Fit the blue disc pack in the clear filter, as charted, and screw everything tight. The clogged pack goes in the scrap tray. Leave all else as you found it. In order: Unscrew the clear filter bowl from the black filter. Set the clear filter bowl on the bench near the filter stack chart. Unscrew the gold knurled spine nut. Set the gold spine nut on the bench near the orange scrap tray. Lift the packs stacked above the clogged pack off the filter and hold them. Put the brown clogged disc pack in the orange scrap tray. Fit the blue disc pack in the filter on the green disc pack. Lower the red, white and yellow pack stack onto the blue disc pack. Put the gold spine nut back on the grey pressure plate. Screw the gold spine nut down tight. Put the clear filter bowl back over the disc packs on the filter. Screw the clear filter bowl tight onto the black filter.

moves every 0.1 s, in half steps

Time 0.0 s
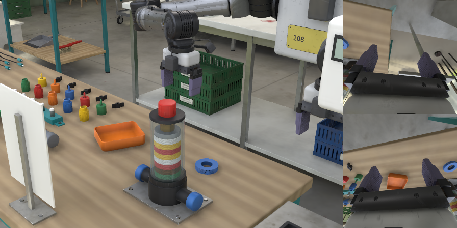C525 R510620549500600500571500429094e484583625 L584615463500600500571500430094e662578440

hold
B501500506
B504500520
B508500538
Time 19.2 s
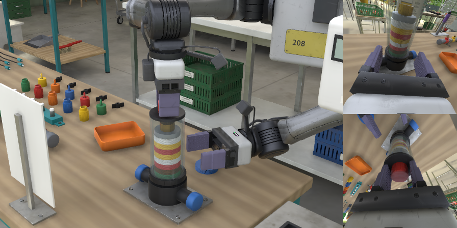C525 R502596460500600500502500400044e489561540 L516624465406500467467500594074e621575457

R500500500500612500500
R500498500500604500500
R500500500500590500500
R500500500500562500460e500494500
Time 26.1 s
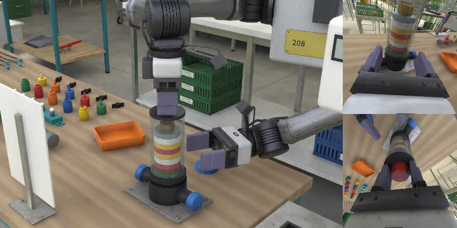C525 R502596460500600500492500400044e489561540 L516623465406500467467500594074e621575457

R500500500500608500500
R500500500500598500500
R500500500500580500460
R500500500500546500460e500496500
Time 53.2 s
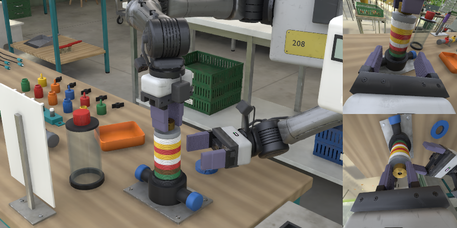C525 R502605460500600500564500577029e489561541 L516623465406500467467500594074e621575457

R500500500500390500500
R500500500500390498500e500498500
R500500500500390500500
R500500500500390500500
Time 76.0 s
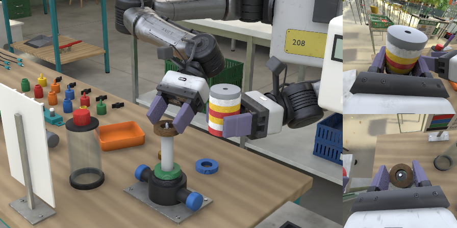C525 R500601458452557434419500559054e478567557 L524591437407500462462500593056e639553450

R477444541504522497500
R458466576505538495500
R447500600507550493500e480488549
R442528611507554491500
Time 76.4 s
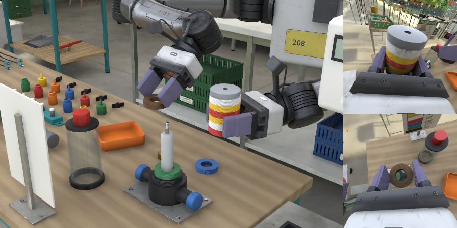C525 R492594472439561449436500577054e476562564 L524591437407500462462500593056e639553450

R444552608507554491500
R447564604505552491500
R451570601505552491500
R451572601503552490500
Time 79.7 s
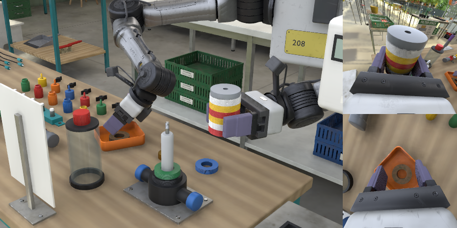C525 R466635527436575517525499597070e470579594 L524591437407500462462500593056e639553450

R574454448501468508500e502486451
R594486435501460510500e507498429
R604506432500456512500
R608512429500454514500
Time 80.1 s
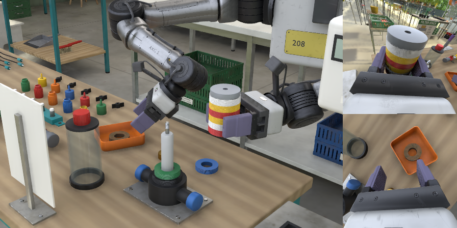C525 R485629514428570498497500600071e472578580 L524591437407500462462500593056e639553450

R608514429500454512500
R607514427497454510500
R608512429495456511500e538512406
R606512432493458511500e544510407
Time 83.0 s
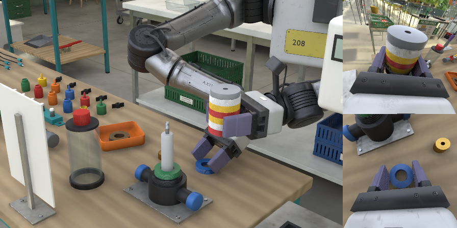C525 R523644488432557454444500583054e487590547 L524591437407500462462500593056e639553450

R500476498
R497448496
R491422489500496500500
R483410480500494500500
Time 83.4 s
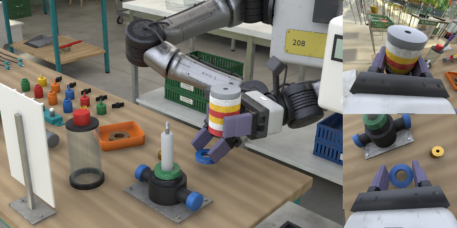C525 R522634487433557453443500582054e485584547 L524591437407500462462500593056e639553450

R475402467500490500500e481426513
R468402456500486500500
R463400450500484500500
R461402449500484500500
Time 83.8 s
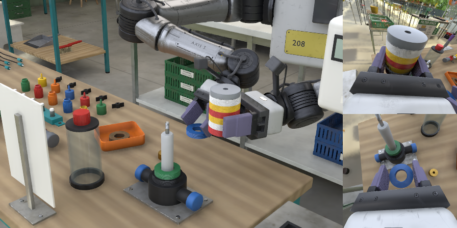C525 R516613479437558447436500577054e481569551 L524591437407500462462500593056e639553450

R461408447500482500500
R458420443500482500500
R453442438500480500500
R451466434500478500500
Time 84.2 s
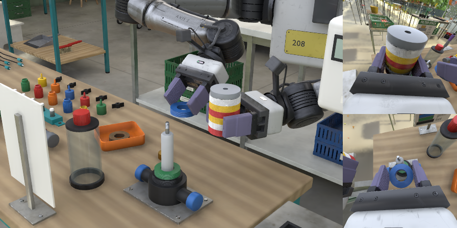C525 R507596466445558440426500567054e479560556 L524591437407500462462500593056e639553450

R458486445498482500500
R470498460498486500500
R485504478
hold
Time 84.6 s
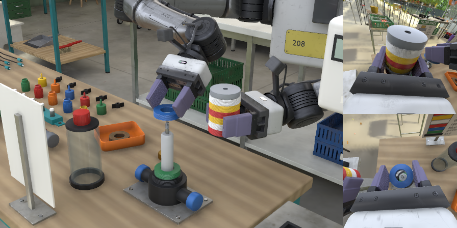C525 R500594457452558434419500559054e479560557 L524591437407500462462500593056e639553450

hold
hold
hold
R500516500
R500530500
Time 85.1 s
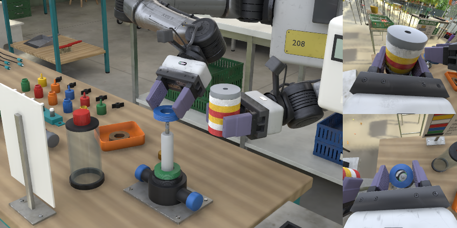C525 R500596457452557434419500559054e479561557 L524591437407500462462500593056e639553450

R500538502
R500540500
R500542500
R500542500e501514496
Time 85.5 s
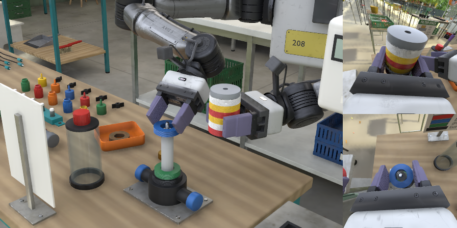C525 R500604457452557434419500559054e479565556 L524591437407500462462500593056e639553450

R500550500
R500556500
R500560500
R500560500
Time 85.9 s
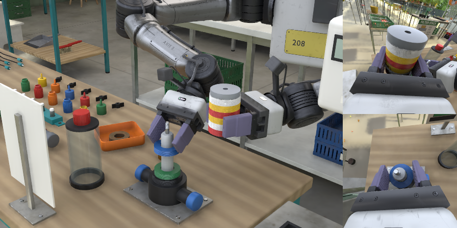C525 R500616457452557434419500559054e479571555 L524591437407500462462500593056e639553450

R500556500
R500546500
R500526500500498500500
hold
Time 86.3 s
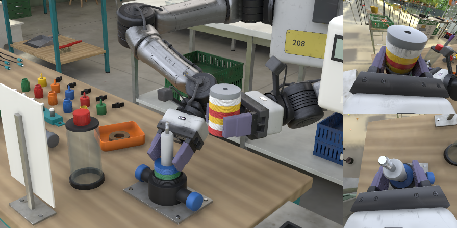C525 R500625457452557434419500559054e480576554 L524591437407500462462500593056e639553450

hold
R500502500500500500512
R503498504500500500518
R512486517
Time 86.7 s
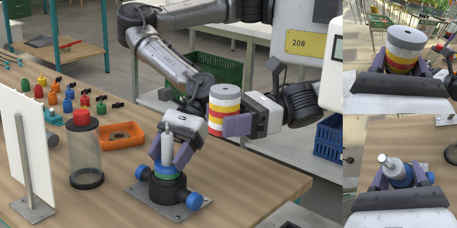C525 R500625458452557434419500559054e480576555 L524591437407500462462500593056e639553450

R523472533 L496500503
R533464554506502497500 L478502519
R531470569511502492486 L455504538500502500500
R512500579528504480500 L436504551500504500500e438504522
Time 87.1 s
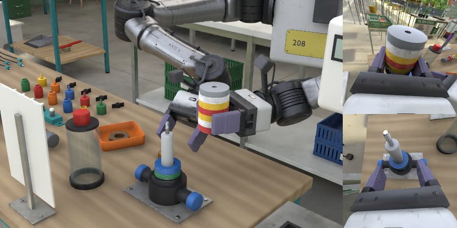C525 R507619470454563437419500559072e477572559 L518592442407500463463500593056e634554452

R491536588546508466500 L429506556500504500500e429502529
R480554591557508456500 L427506560500504500500e430508531
R478558592558508454500 L431506558500504500500e434510533
R477554588557508454500 L442504550500504500500e443512530
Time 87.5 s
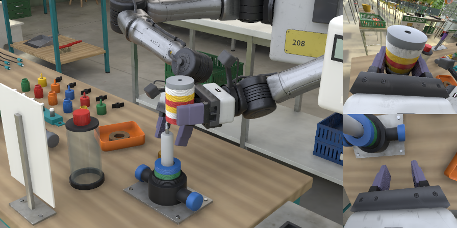C525 R503630490476593472423500564050e473570570 L502593455406500466466500594056e619555458

R479550583553508455500 L455504538e457508526
R483538567541506462500 L476502519500502500500e476502515
R488526548529504474500 L493500505
R495514523516502486500
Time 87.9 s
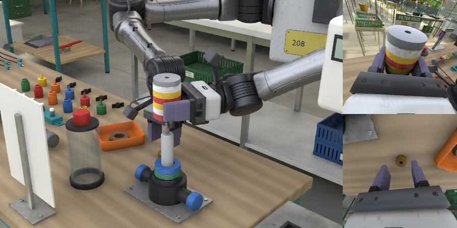C525 R499638503499600499426500567050e472572577 L498593459406500467467500594056e613556462

R499504506
hold
L500500500
R500504500500500500496 L500502500
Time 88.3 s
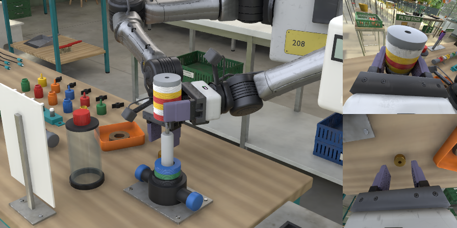C525 R499638503500600500426500567050e472573577 L498594458405500467467500595056e613556462

R500522500 L500516500
R500540500 L500530500
R500546500 L500536500
R502540500500500500460e503512492 L500534500
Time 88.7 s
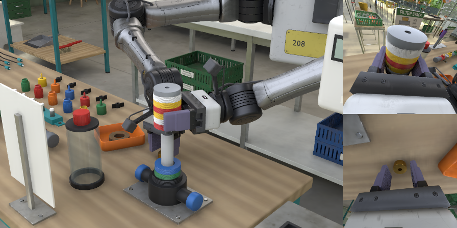C525 R499646503500600500426500567041e472576576 L498600458405500467467500595056e613561462

R502524500500500500460 L500536500
R500508500500500500463 L498538500
L498544500
L500546500
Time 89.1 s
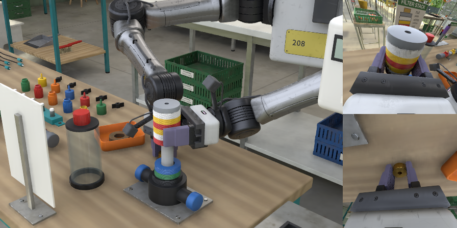C525 R500647503501600500426500567029e472576576 L498609458406500467467500594056e612568462

L502546500
L500544500e491528507
L500536500e491520507
L500530502e495522505
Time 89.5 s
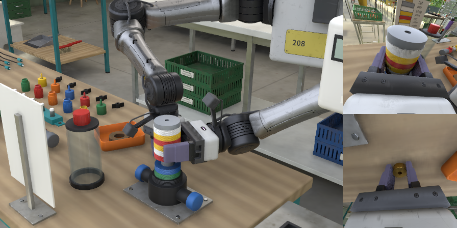C525 R500647503501600500426500567029e472576576 L498617458405500467467500595056e610574463

L500526500
L500522500
L500514500
hold
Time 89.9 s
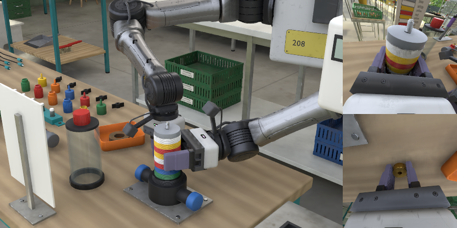C525 R500647503501600500426500567029e472576576 L498621458405500467467500595056e610578464

hold
L500500500500500500510
hold
hold
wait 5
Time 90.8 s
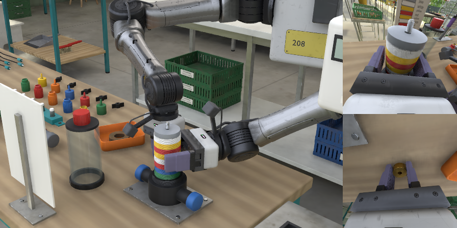C525 R500647503501600500426500567029e472576576 L498621458405500467467500595066e610578464

R498496500 L504500501500500500508
R498472500 L526500511
R499440496498502500500 L551500518
R504412481498504500500 L572502523
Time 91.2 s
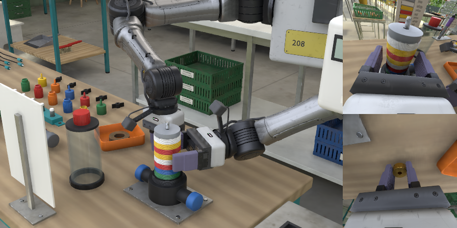C525 R499641503500600500426500567029e472574577 L503621460406500467467500594074e614577461

R504396467500506500500e504452481 L578502526e548482469
R502386451502508500500e509446464 L570500523e539482477
R502386441502510500500e514446454 L553500517
R502386437500512502500 L528500510
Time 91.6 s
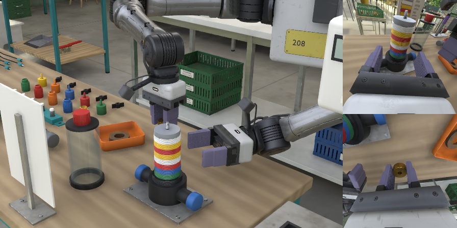C525 R500618493501600500430500571029e473564570 L518622465406500467467500594074e623574456

R504388435500512502500
R504404427500514500500
R505426417500516500500 L500500500
R506466410498516500500
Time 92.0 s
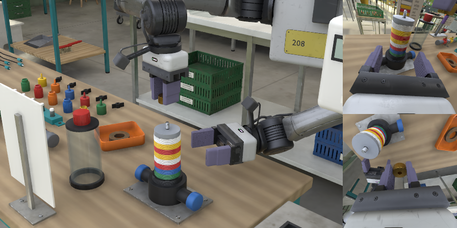C525 R501598478500600501438500578029e480555556 L519621466406500467467500594074e623573455

R506498410498516500500e544492424
R504516423500514500500
R502516441498512502500
R500514470
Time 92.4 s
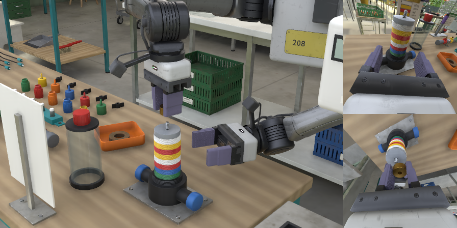C525 R502598461500600500447500585029e489555542 L519621466406500467467500594074e624573455

R499506490
R498502500500500500500
hold
hold
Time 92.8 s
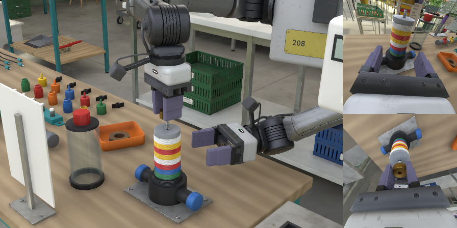C525 R502599460500600500447500585029e489555541 L519621466405500467467500595074e624573455

R500506500
R500510502
R500512502
R500510500
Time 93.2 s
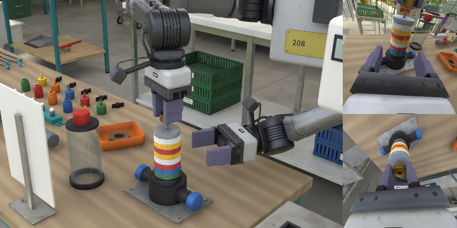C525 R502601460500600500447500585029e489556541 L519621466405500467467500595074e624573455

R500510500
R500510500
R500512500
R500512500
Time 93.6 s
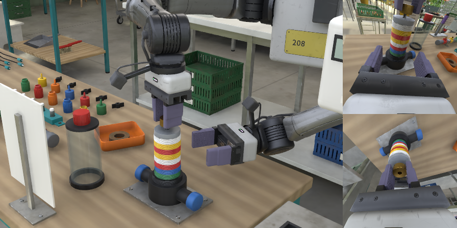C525 R502604460500600500447500585029e489557541 L519621466405500467467500595074e624573455

R500512500
hold
R500504500
hold
hold
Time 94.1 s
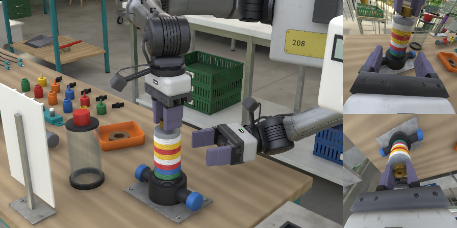C525 R502605460500600500447500585029e489558541 L519621466405500467467500595074e624573455

R500504500500532500500
R500504500500566500500
R500504500500590500500e502492498
R500504500500602500500
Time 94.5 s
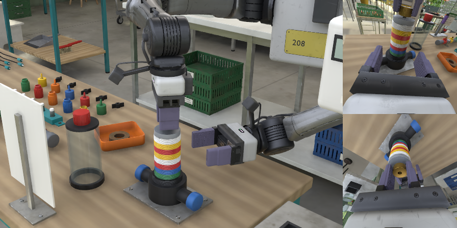C525 R502605460500600500495500600029e489558541 L519621466405500467467500595074e624573455

R500504500500608500500
R500504502500610500500e500496500
R500504502500612500500
R500504502500612500500
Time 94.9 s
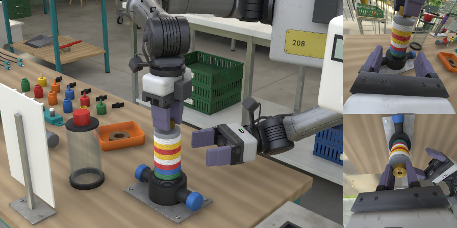C525 R502605460500600500569500573029e489556541 L519621466405500467467500595074e624573455

R500504502500610500500e502492498
R500504502500610500500
R500504502500610500500
R500504502500610500500e502492498
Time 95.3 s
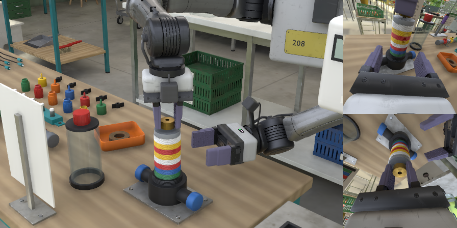C525 R502605460500600500600500500029e489555541 L519621466405500467467500595074e624573455

R500504502500610500500
R500504502500610500500
R500504502500610500500e502490500
R502504502500610500500
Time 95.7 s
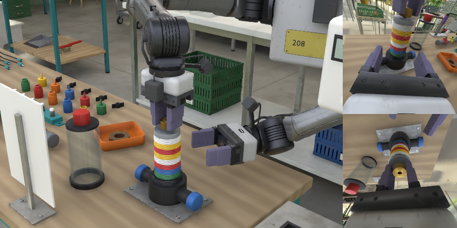C525 R502605460500600500569500428029e490553541 L519621466405500467467500595074e624573455

R502504502500610500500
R502504502500610500500e502492500
R502504502500610500500
R502504502500610500500
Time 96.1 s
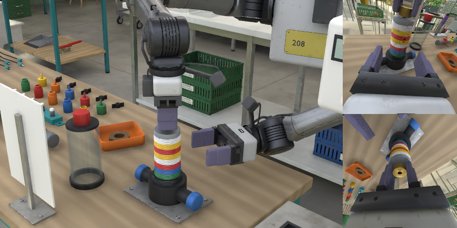C525 R502605460500600500495500400029e490551541 L519621466405500467467500595074e624573455

R502504502500610500500e504488497
R502504502500608500500
R502504502500596500500
R502504500500578500500
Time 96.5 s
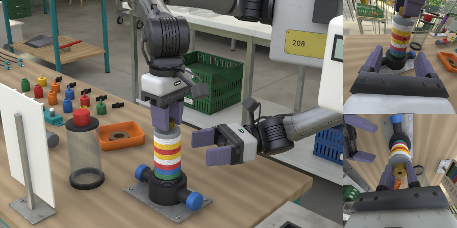C525 R502605460500600500428500430029e491549541 L519621466405500467467500595074e624573455

R502504500500546500500
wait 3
R500500500500500500500
hold
hold
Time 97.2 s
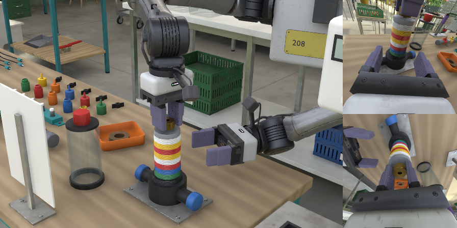C525 R502605460500600500419500441029e491549541 L519621466405500467467500595074e624573455

hold
R500500500500500500510
R500500500500500500507
hold
hold
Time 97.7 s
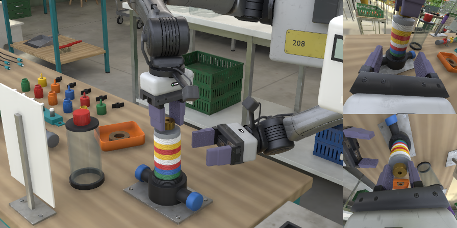C525 R502605460500600500419500441036e491549541 L519621466405500467467500595074e624573455

R500500500500488500500
R500500500500458500500
R500502500500428500500
R500502500500406500500e499506496
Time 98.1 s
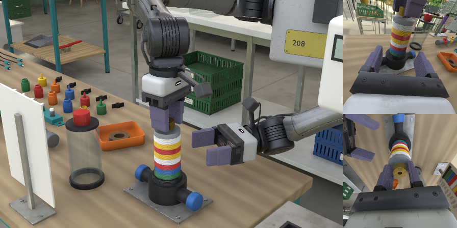C525 R502605460500600500447500415036e490551541 L519621466405500467467500595074e624573455

R500500500500394500500
R500498500500390500500
R500500500500390500500
R500500500500390500500e500504498
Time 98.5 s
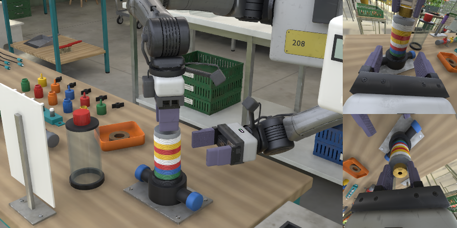C525 R502605460500600500525500403036e490553541 L519621466405500467467500595074e624573455

R500500500500390500500
R500500498500390500500
R500502500500390500500
R500500500500390500500e500504498
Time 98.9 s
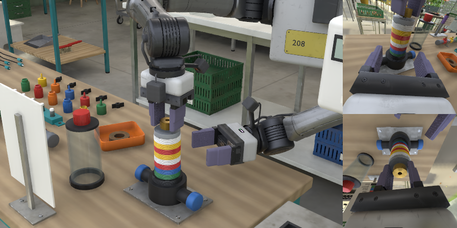C525 R502605460500600500588500452036e489555541 L519621466405500467467500595074e624573455

R500500500500390500500
R500500500500388500500
R500500500502388500500e500506500
R500500500500390500500
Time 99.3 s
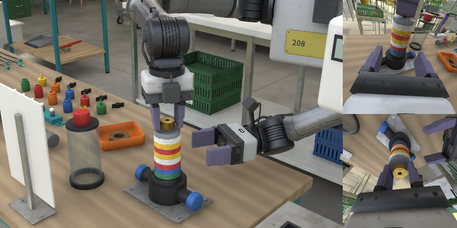C525 R502605460500600500595500532036e489556541 L519621466405500467467500595074e624573455

R500500500500390500500
R500502502500390500500e500502498
R500500500500390500500
R500498500500390500500
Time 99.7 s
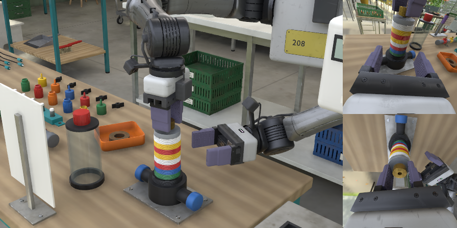C525 R502605460500600500541500591036e489557541 L519621466405500467467500595074e624573455

R500500500500390500500
R500500500500390500500e500504500
R500502500500388500500
R500500500500390500500
